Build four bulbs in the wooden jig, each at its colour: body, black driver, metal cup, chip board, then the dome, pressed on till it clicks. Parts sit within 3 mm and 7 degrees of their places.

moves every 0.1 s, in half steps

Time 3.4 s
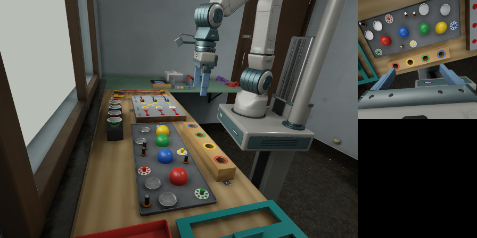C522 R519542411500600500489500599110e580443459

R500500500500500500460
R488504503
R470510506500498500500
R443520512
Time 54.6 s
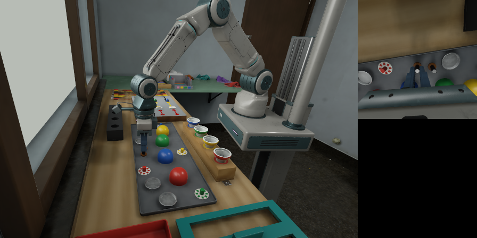C522 R472597395500600500481500598011e525477431

R500482500
R504464502
R520446511
R542442522
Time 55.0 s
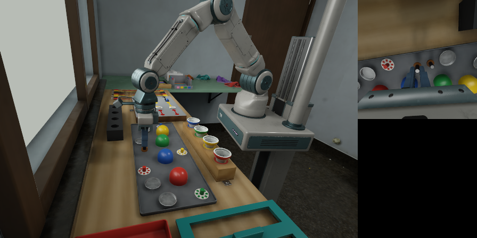C522 R474591396500600500481500598011e528473433

R563444532
R579452538
R586460541
R587464542
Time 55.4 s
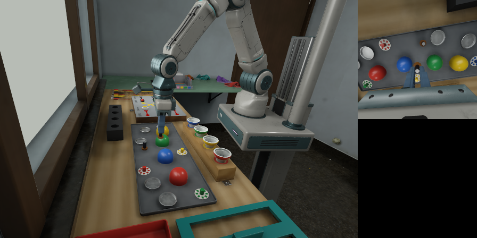C522 R489580404499600500481500598011e541460440

R591468545
R591472545
R591478545
R591482545
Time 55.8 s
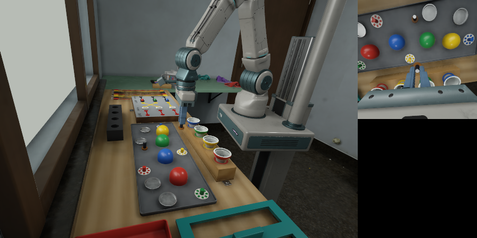C522 R508574413499600500481500598011e556451447

R589488546
R583496540
R562508530
R537516519
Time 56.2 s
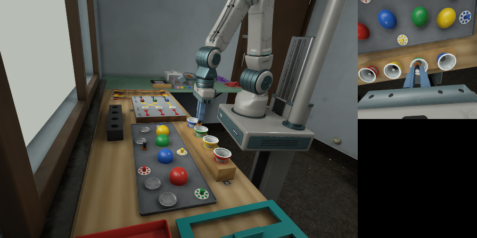C522 R525574421499600500481500598011e569446453

R517514508
hold
hold
hold
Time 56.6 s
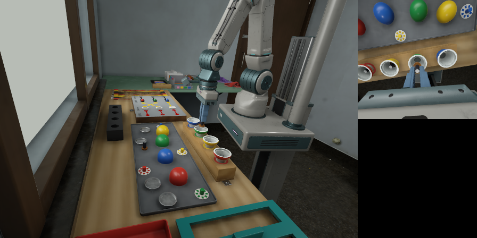C522 R527575422500600500481500598011e569446453

R498510501
R499522503
R498532501
R500536500
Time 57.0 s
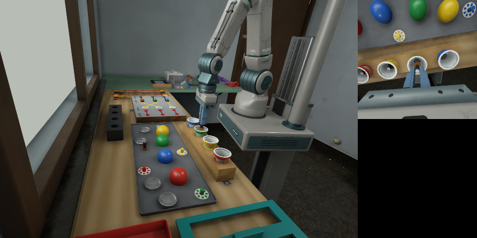C522 R527579422500600500481500598011e565447451

R500536500
R500532500
R500520500
hold
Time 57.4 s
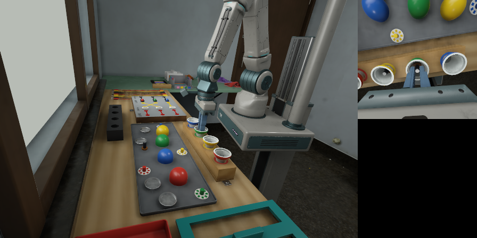C522 R527586422500600500481500598011e559449448

hold
hold
R500500500500500500504
hold
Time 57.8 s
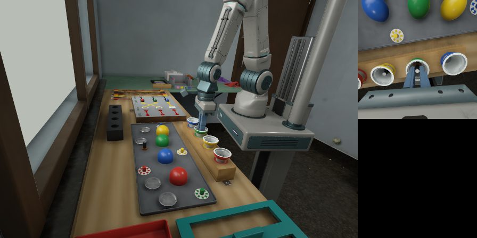C522 R527586422500600500481500598014e559449448

hold
hold
hold
hold
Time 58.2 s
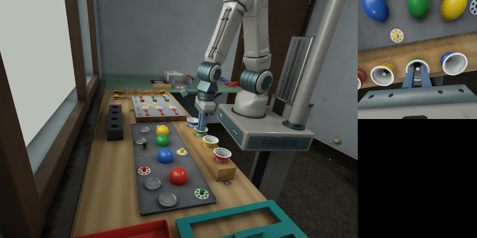C522 R527586422500600500481500598015e559449448

hold
hold
R500480500
R494462499
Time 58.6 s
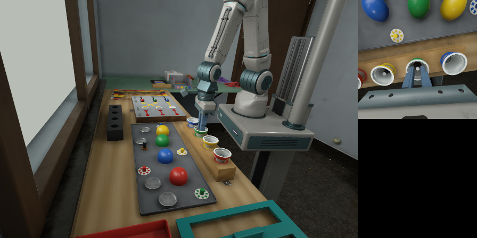C522 R527585422500600500481500598015e560449448

R467454491
R434462482
R407480474
R395498470500500500513
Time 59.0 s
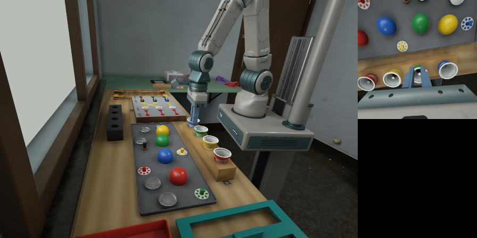C522 R515577419500600500481500598015e559449450

R391510468
R393516467500500500500
R394522468
R394528468
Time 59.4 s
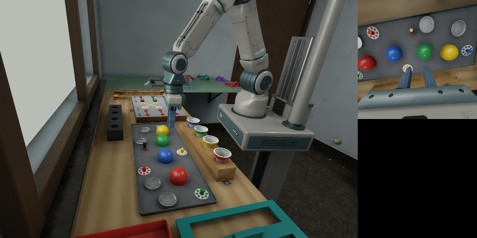C522 R492580412500600500481500598028e543457444

R398534470
R406538472
R433540480
R460536488
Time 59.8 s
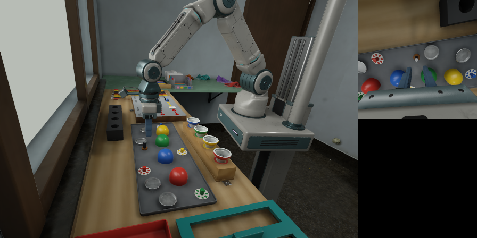C522 R473588406501600500481500598028e529469439

R482520495
hold
hold
hold
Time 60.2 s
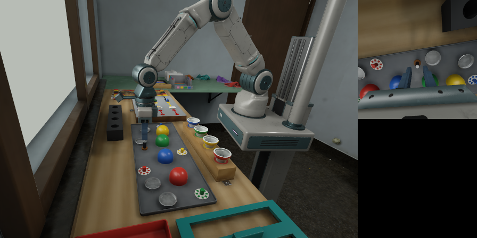C522 R471590406500600500481500598028e527472438

hold
R501514502
R503526501
R502534499
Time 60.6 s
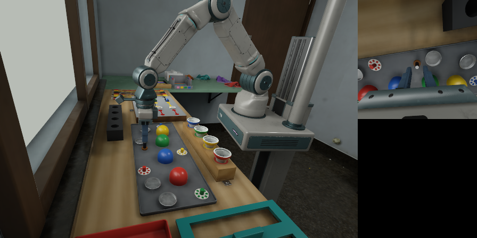C522 R471593406500600500481500598028e526473437

R499530498
R500518500
R500506500
hold
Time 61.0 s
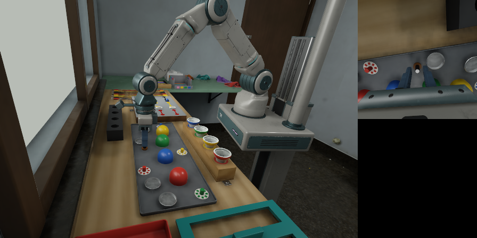C522 R471597406500600500481500598028e524475436

R500500500500500500480
hold
hold
hold
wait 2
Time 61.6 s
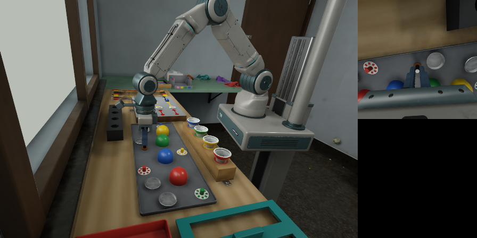C522 R471597406500600500481500598011e524475436

R500482500
R502462503
R516444513
R536438528
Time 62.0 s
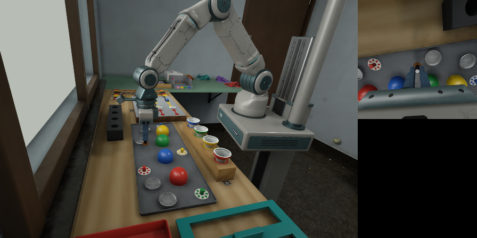C522 R473590407500600500481500598011e528471438

R554440543
R568448553
R577458559
R579464562
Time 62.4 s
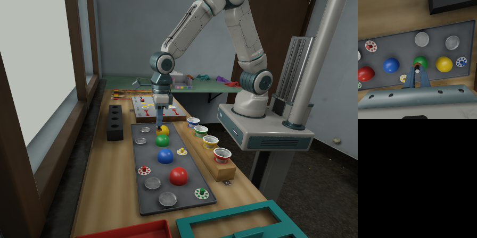C522 R486579417500600500481500598011e541458446

R580470564
R583474565
R583478565
R583484565
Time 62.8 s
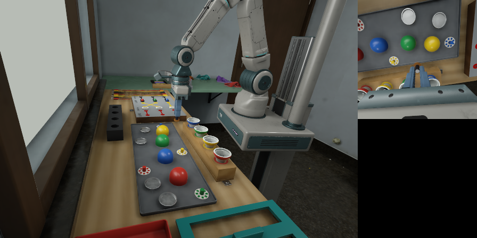C522 R503574430499600500481500598011e556449455

R580492564
R574500559
R555510542
R535516527
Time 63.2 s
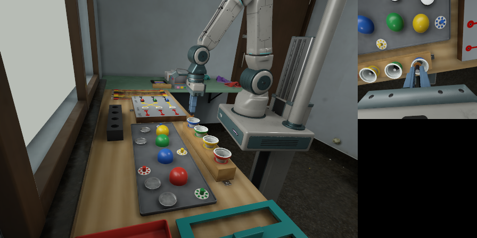C522 R518574442499600500481500598011e569445460

R515514512
R505506504
R500500500
hold
R500500500
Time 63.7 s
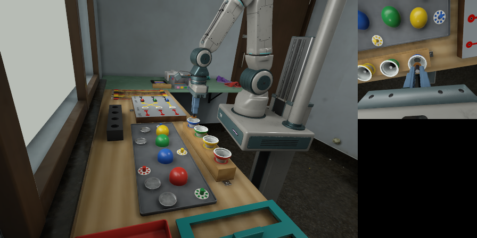C522 R520575444500600500481500598011e569445460

R500510500
R500522500
R500532500
R500538500
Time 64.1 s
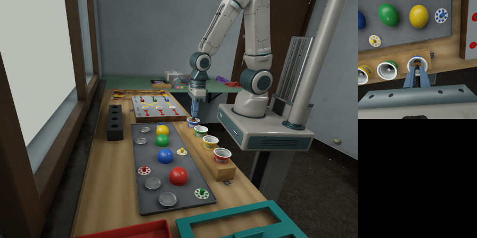C522 R520580444500600500481500598010e564446459

R500538500
R500532500
R500518500
hold
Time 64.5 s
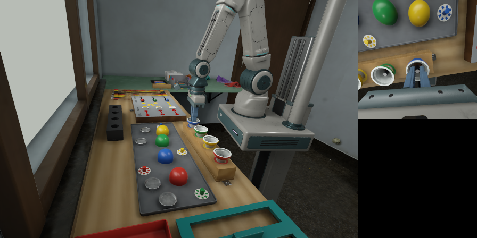C522 R520586444500600500481500598010e557449457

R501500502
hold
R500500500500500500504
hold
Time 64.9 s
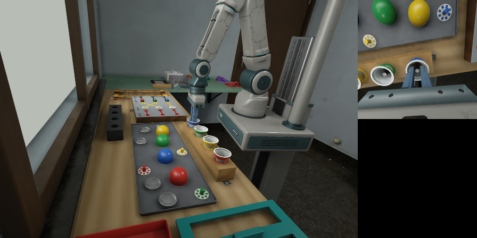C522 R520586444500600500481500598014e557449457

hold
hold
hold
hold
R500480500
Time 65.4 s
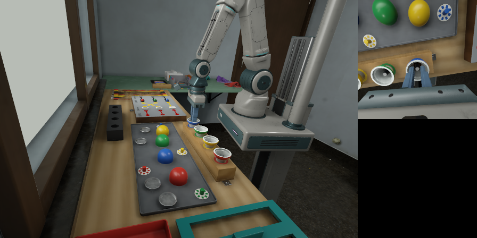C522 R520586444500600500481500598014e557449457

R496462501
R468456500
R437466500
R410486499
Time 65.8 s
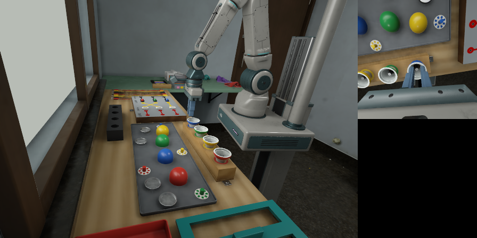C522 R514578444500600500481500598014e561447459

R398502499500500500540
R393512500500500500540
R393518500500500500530
R396524500
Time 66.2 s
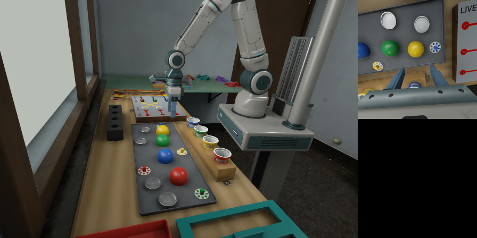C522 R492580444501600500481500598062e546453458

R398530499
R402536499
R411540500
R435538501
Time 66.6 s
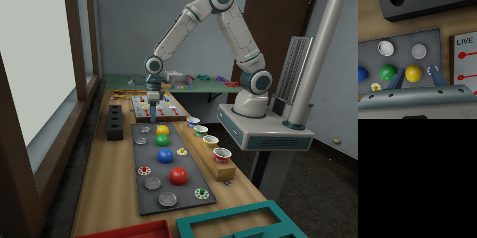C522 R472587444501600500481500598062e530464456

R463532499
R484518498
hold
hold
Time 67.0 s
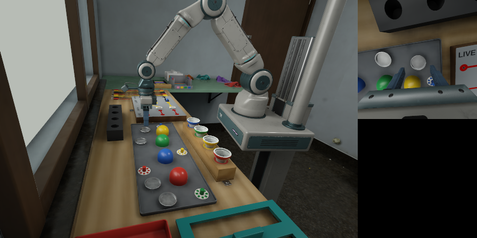C522 R466591443500600500481500598062e525469456

hold
hold
R497526502
R495552503
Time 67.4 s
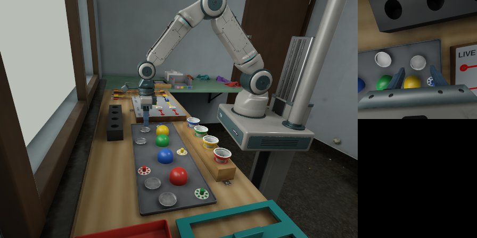C522 R466593444500600500481500598062e524469456

R495556503
R498538501
R500518500
hold
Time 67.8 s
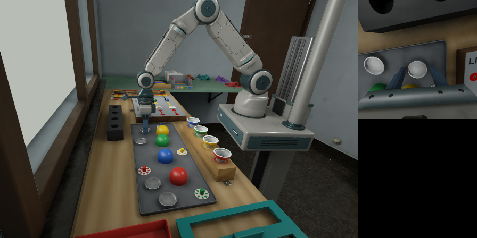C522 R466602444500600500481500598062e519474455

hold
R501500502500500500480
hold
R500500500
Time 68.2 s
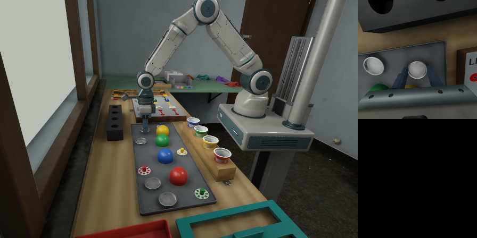C522 R466602444500600500481500598047e519474455

hold
hold
hold
R500482500
R504464499
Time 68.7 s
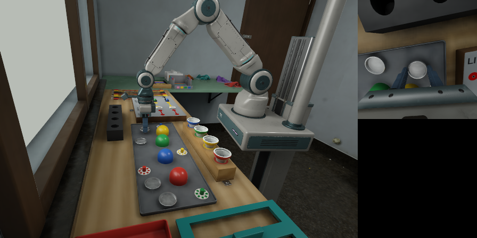C522 R465599444500600500481500598047e520474455

R524444500
R549434501
R575434500
R592442500
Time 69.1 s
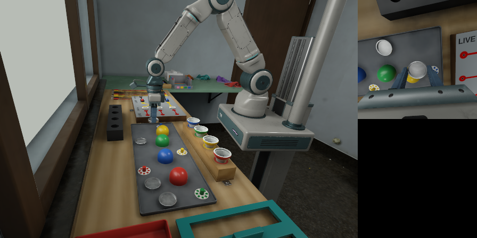C522 R477587444500600500481500598047e531463456

R602454501
R607460500
R608468499
R609472501
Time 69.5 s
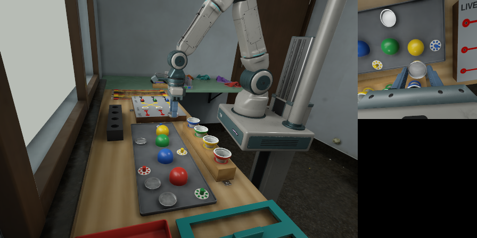C522 R499579444500600500481500598047e550452458

R609480501
R602490501
R578504500
R549514501
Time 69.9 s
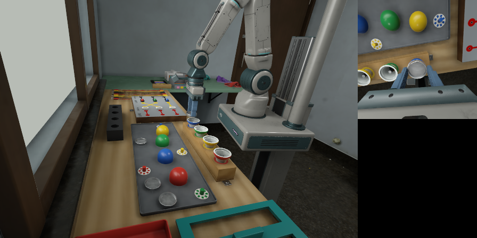C522 R518578444500600500481500598047e564446459

R523512499
hold
hold
hold
R498512501
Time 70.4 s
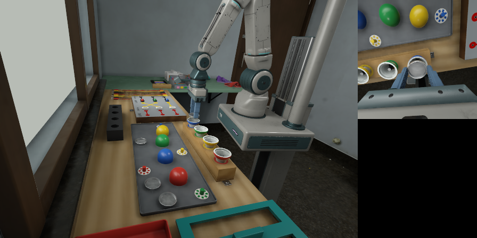C522 R520579444500600500481500598047e565446459

R501524502
R500528500
R500522500
R500512500
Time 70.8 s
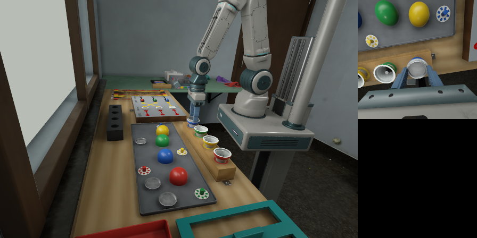C522 R520584444500600500481500598047e559448458

hold
hold
hold
R500500500500500500513
hold
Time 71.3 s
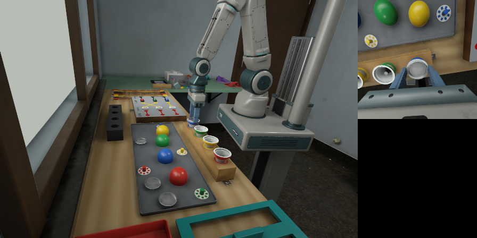C522 R520584444500600500481500598060e559448457

hold
hold
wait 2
R498482501
R494466499
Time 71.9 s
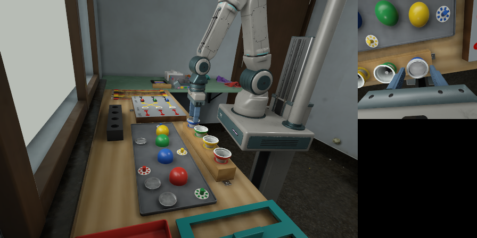C522 R520582444500600500481500598060e560448458

R476458490
R450464476
R425480464
R413498458
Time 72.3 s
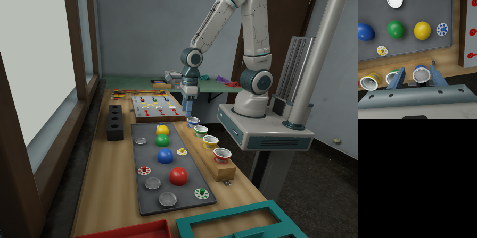C522 R508576438500600500481500598060e561447458

R409510455
R409514455
R410518457
R409522458
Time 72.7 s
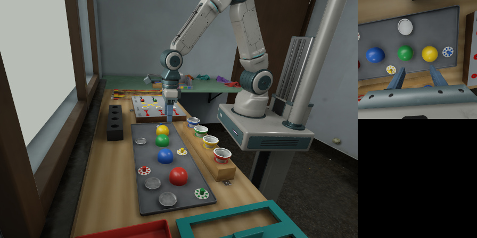C522 R489579429501600500481500598060e546454452

R411528459
R413532458
R420536460
R428538465
